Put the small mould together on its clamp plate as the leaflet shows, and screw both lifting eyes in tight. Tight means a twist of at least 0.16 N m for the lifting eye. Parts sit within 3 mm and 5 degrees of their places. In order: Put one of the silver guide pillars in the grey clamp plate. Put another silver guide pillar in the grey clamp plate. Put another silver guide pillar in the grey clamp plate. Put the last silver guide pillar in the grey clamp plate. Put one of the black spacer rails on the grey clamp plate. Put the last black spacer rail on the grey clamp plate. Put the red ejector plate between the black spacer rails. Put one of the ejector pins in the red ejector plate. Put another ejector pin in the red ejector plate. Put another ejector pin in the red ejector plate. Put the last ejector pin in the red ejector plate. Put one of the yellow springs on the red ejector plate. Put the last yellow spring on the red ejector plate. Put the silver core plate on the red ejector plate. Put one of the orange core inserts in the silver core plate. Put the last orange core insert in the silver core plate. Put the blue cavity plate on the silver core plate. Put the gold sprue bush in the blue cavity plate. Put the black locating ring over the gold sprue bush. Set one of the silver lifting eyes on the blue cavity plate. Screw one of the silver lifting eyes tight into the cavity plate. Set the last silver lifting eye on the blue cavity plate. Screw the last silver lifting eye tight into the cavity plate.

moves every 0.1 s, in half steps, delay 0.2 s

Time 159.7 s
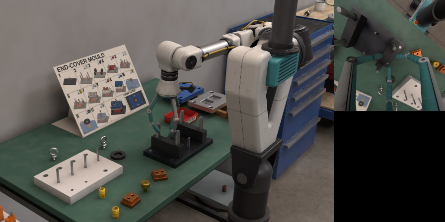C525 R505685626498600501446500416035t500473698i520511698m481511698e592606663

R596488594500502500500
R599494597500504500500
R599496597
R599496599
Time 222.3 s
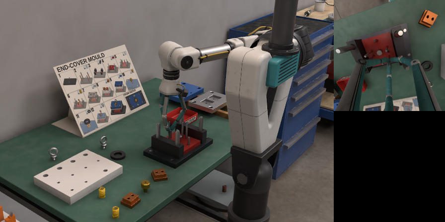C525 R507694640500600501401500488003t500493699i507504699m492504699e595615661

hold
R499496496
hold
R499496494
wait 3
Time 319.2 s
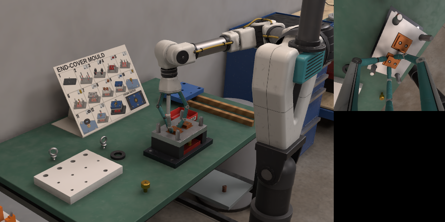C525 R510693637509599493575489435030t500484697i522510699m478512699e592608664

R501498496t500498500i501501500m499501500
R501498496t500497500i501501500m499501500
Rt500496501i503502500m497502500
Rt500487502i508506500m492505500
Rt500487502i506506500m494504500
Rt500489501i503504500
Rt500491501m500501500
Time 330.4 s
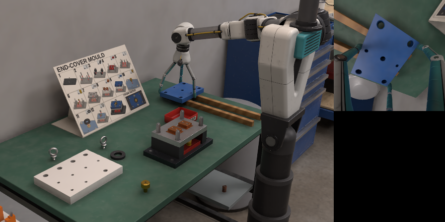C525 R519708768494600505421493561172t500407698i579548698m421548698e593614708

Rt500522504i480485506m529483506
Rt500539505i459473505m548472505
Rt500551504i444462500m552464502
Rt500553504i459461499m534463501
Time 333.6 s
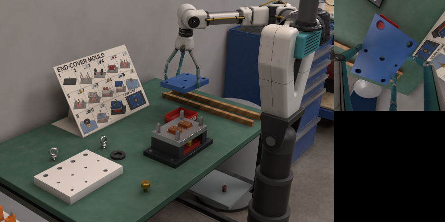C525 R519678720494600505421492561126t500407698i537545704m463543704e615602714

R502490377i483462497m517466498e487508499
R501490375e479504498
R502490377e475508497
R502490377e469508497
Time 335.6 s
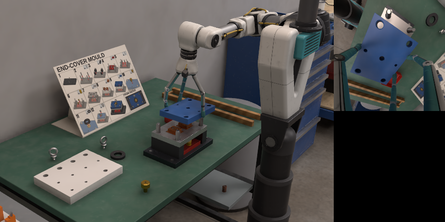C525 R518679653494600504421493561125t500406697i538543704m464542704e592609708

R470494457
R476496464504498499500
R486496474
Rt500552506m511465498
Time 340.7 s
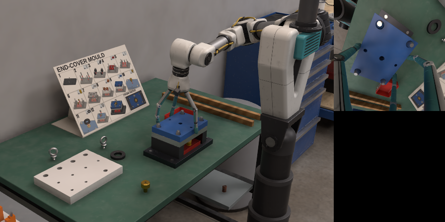C525 R512691645494599508420490559132t500402697i539546704m460545704e582616703

Rt500490495i544506492m456508492
Rt500489492i531504490m469505490
Rt500494496
Rt500499499i506501496m495501496
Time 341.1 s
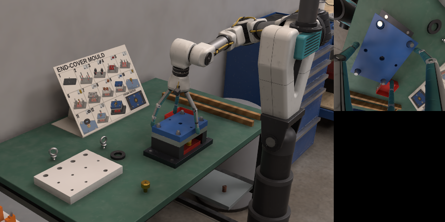C525 R512691645494599508420490559175t500393693i582552699m417552700e582616703

Rt500503502m498500498
R499498496t500504502
Rt500504503
Rt500502502
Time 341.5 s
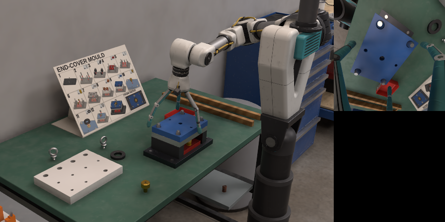C525 R512691645494599508420490559175t500391692i592554694m409553694e582616703

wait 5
R500500498
hold
hold
R499498496
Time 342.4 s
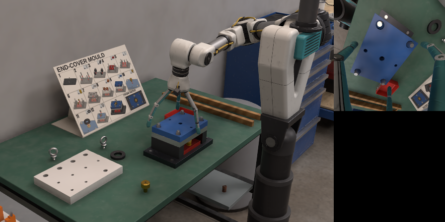C525 R512691645494599508420490559175t500393694i592554693m408553693e582616703

hold
hold
R502476498
R502456500
R502434500
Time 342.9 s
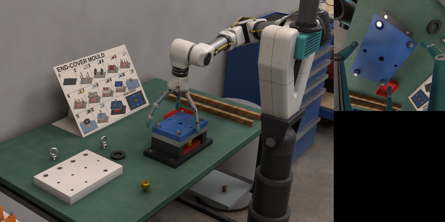C525 R512691645494599508420491559175t500393694i592554693m408553693e581616703

R502428498
R501444496
hold
hold
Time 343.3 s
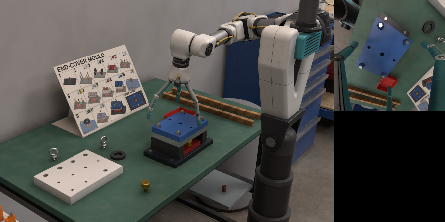C525 R512680645494599508420490559175t500393694i592554693m408553693e581611704

R500496498
hold
hold
Rt500501500i500499500
Rt500503501i498498502m502499502
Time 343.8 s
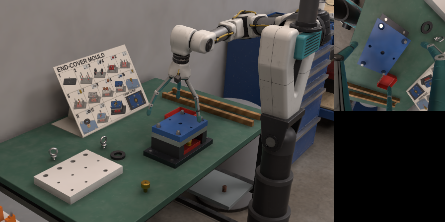C525 R512679645494599508420490559175t500394694i592553694m408553694e581610704

Rt500506503i495497504m505497504
Rt500508505i493496505m507495505
Rt500507504i494496504m506496504
hold
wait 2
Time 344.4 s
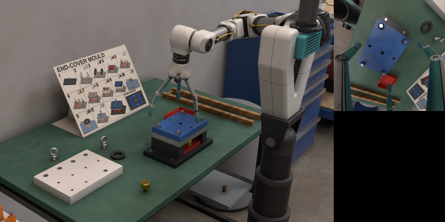C525 R512679646494599508420490559175t500403699i585549699m415549699e581610704

hold
R496480482t500506500i495497500m505497500
R489464461498502498500t500512500i490495500m510494500
R476464427t500512500i489494500m511494500
R465476397497500497500t500512500i490494500m510494500e417492457
R458488376497500497500t500512500i490494500m510494500
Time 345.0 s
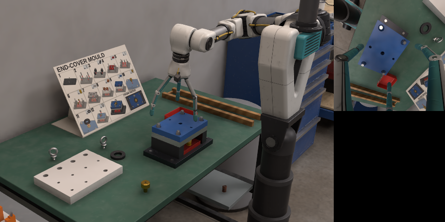C525 R511676642494600508420491559161t500414699i576543700m425543700e576609702

R456494366495500497500t500512500i490494500m510494500
R458496364t500512500i490494500m510494500
R458498366495500497500t500512500i490494500m511494500
R460498365t500512500i490494500m511494500
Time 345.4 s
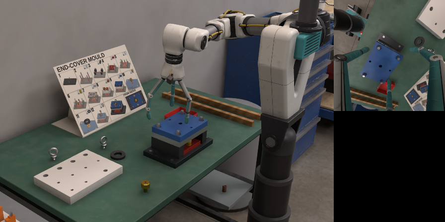C525 R505674623497600506420494560130t500429699i562536700m438536700e559610690

R458498366495500497500t500512500i490494500m511494500
R458498366t500512500i489494500m511494500
R458498366496502499500t500512500i489494500m510494500e429500399
R458500366496500499500t500512500i489494500m510494500
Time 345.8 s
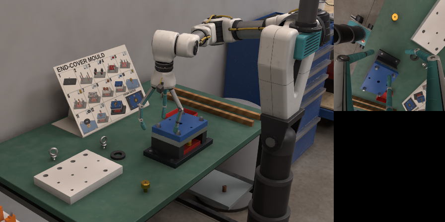C525 R498674601499600504420497560098t500446700i549528700m452528699e544611674

R459506368496500499500t500512500i490494500m510494500
R465534387496500499500t500512500i490494500m510494500
R472568410t500505500i490495500m509495500
R484600446t500504500i495498500m504498500
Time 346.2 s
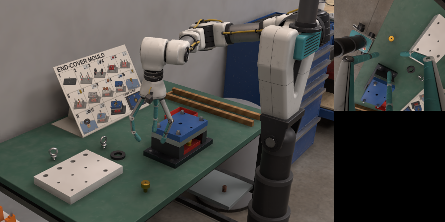C525 R491675579500600502420499560067t500462700i535520700m465520700e533612656

R494618473i499500500
R500614490t500510498i490494498m510494498
R502596498t500501500i498499500m502499500e514540497
R502560500498500500500e510524500
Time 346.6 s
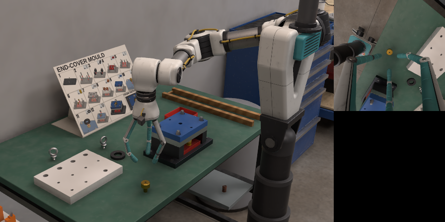C525 R488691570501600501420500561053t500468700i529517700m471517699e533621649

R502530500i504502501
hold
hold
hold
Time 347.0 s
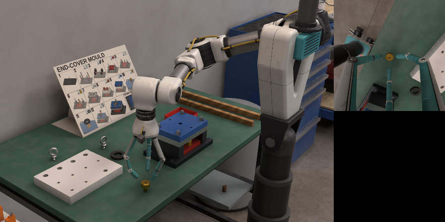C525 R488701570501600500420501560049t500469700i527516700m473516699e535624648

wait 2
R500514498500500502500
R500532498
R500546498
R500546498
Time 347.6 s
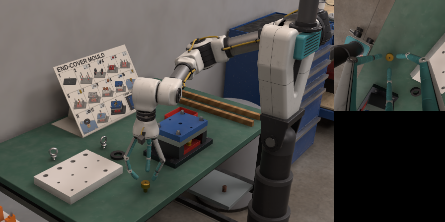C525 R488702570500600500420500560049t500469700i527516700m473516699e535625648

R502532498
hold
hold
Rt500503500i498498500m502499500
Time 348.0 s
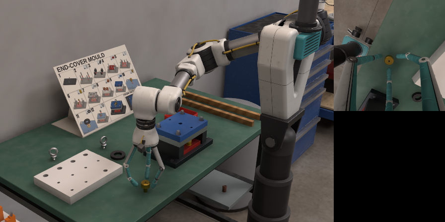C525 R488709570500600500420500560049t500469700i527516700m473516699e536627647

Rt500505500i496497500m504497500
Rt500505500i496497500
Rt500505500i495498500m504498500
Rt500505500i495498500m504498500
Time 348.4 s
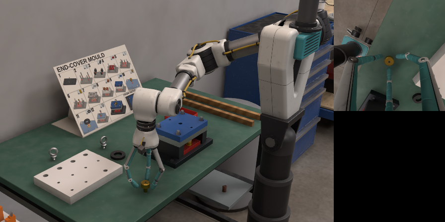C525 R488710570500600500420500560042t500473700i524513700m476514699e536628647

Rt500505500i495498500m504498500
Rt500505500i496497500m504498500
Rt500505500i496497500m504498500
Rt500501500i496497500m504498500
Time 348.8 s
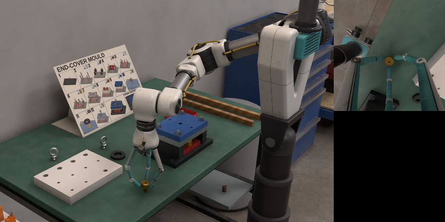C525 R488710570500600500420500560030t500479700i518511699m481511699e536628647

Rt500502499i498499499m502499499
R500500500t500507498i492495497m508495497
Rt500513496i486492494m514492495
Rt500515495i482490493m517490494
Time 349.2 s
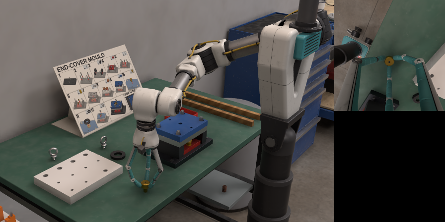C525 R488710570500600500420500560027t500480700i517510700m482510700e536628647

hold
hold
Ri483489494m517489494
Rt500513496
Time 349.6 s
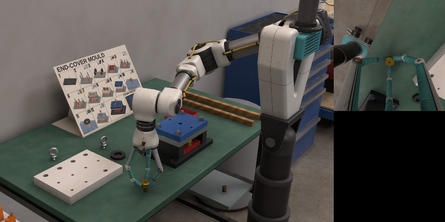C525 R488710570500600500420500560024t500482699i516510699m483510699e536628647

R502498500
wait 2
R502488500
R502472498
R500448498
R500426498
R500398498e484450512
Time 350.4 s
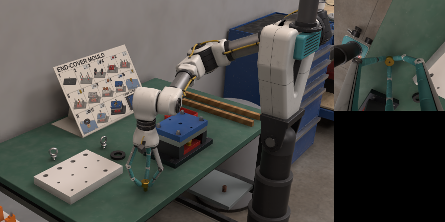C525 R488707570500600500420500560024t500482699i516509699m483510699e536627648

R502376500e483440514
R505362505e483432518
R510364518e492438528
R524394552e510452557
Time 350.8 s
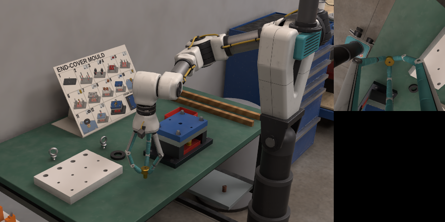C525 R488691570499600500420500561024t500482699i516509699m483510699e533618650

R538432588e531470585
R550466618
R555484631
R558494633
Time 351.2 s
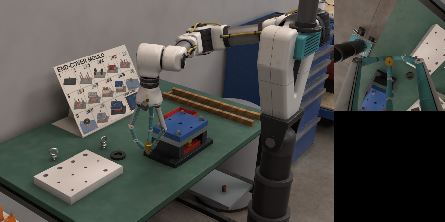C525 R491675579499600500420499560024t500482699i516509699m483510699e537612663

R557496631
R557498631
R555498631
R555498631
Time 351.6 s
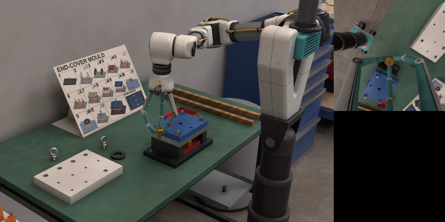C525 R501674602499600500420500560024t500482699i516509699m483510699e551612682

R555498631m517488493
R555500629e619486585
R554506623e619486574
R545522601
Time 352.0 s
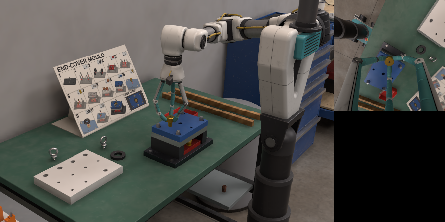C525 R510674625499600500420500560024t500482699i516509699m483510699e569611698

R532536571
R516534537
hold
hold
